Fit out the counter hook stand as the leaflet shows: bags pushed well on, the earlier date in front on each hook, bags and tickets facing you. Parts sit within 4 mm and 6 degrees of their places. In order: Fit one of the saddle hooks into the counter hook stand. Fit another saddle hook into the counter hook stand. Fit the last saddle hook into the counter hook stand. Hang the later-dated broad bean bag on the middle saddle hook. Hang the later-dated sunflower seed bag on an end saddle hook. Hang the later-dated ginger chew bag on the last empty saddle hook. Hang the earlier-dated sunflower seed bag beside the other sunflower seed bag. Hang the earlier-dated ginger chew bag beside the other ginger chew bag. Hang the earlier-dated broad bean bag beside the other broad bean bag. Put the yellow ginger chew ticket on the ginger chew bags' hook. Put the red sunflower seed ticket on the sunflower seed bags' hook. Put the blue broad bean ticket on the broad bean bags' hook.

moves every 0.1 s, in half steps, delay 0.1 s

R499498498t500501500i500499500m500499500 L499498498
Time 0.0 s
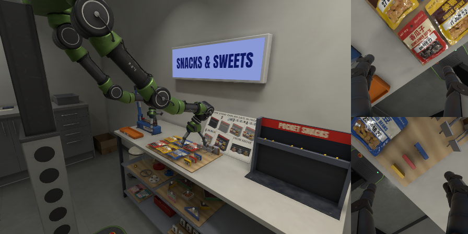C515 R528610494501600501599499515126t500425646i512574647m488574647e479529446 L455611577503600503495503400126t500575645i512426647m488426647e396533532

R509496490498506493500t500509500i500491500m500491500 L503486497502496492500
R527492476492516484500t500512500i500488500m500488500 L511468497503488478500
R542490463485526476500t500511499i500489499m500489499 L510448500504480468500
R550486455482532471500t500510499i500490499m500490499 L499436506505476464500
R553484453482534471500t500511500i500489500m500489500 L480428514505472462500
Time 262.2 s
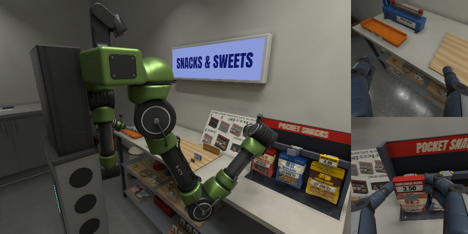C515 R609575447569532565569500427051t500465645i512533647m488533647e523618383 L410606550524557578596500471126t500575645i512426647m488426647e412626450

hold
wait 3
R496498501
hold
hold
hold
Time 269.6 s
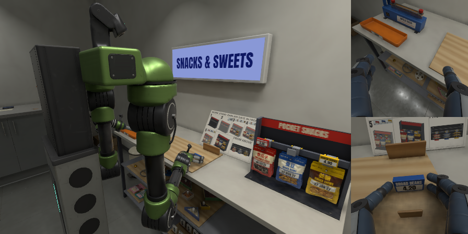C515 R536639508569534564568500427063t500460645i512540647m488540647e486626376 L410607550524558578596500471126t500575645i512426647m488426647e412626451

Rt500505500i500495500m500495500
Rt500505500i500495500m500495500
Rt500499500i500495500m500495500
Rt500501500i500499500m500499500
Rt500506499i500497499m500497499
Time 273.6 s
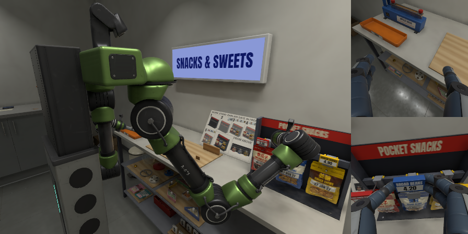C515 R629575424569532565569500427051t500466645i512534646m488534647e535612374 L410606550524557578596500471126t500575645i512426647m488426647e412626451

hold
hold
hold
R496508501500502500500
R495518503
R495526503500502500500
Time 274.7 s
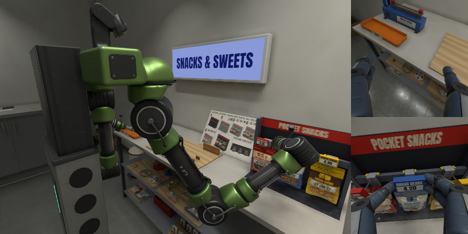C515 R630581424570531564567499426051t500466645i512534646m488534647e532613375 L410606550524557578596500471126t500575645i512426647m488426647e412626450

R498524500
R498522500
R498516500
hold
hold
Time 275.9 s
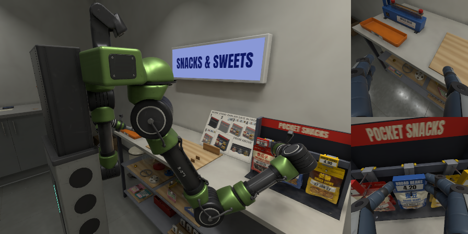C515 R630586424570531564567499426056t500463645i512536646m488537647e530615375 L410606550524557578596500471126t500575645i512426647m488426647e412626450

hold
hold
hold
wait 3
R480490483t500491500i500508500m500508500
R459484467t500483500i500517500m500516500
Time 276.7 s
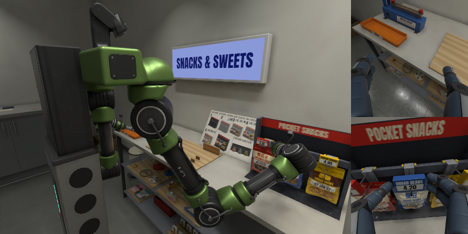C515 R630586424570531564567499426065t500458645i512541646m488541647e530615375 L410606550524557578596500471126t500575645i512426647m488426647e412626451

R432482457t500484500i500516500m500516500
R413486458
R401492459t500496500
R397496465
R424498475
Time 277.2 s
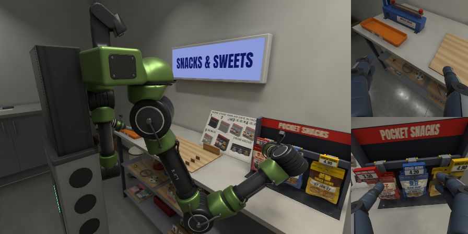C515 R615584416571531564567499426099t500441645i512558647m488558647e521619372 L410606550524557578596500471126t500575645i512426647m488426647e412626450

R456498487
R483498494
hold
hold
hold
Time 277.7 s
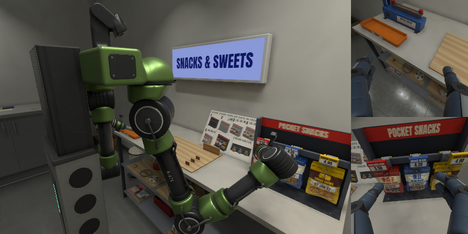C515 R608584414570531564567499426100t500441645i512558647m488558647e514621371 L410606550524558578596500471126t500575645i512426647m488426647e412626451

hold
hold
hold
hold
hold
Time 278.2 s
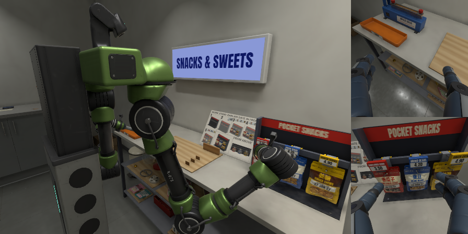C515 R607584414570531564567499426100t500441645i512558647m488558647e514621371 L410606550524557578596500471126t500575645i512426647m488426647e412626451

hold
hold
hold
hold
hold
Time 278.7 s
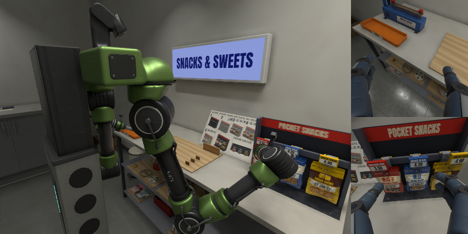C515 R608584414570531564567499426100t500441645i512558647m488558647e514621371 L410606550524557578596500471126t500575645i512426647m488426647e412626451

done
